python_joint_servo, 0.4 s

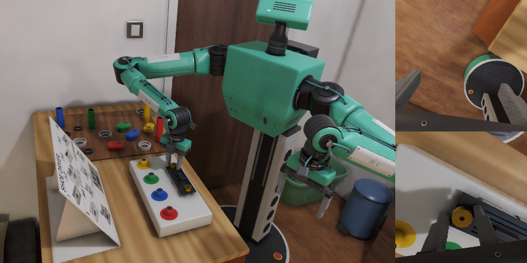R joints 79 38 -98 124 75 -83 -109, 428 -116 89, 0 -2 -100, -30 95 -1, 35. L joints 60 73 -43 121 92 -110 45, 454 398 280, 0 0 -100, 0 -100 0, 110. Torso joints 677. Base. Camera 1152 627 833, -65 -58 -49, -70 70 11
right.servo_j([1.385, 0.657, -1.718, 2.162, 1.301, -1.453, -1.911])
right.gripper.move(0.035)
left.servo_j([1.051, 1.274, -0.755, 2.115, 1.605, -1.919, 0.785])
left.gripper.move(0.110)
torso.move(0.677)
base.move(0.000, 0.000, 0.000)

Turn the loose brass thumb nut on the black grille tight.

right.servo_j([1.383, 0.660, -1.719, 2.162, 1.301, -1.447, -1.950])
right.gripper.move(0.029)
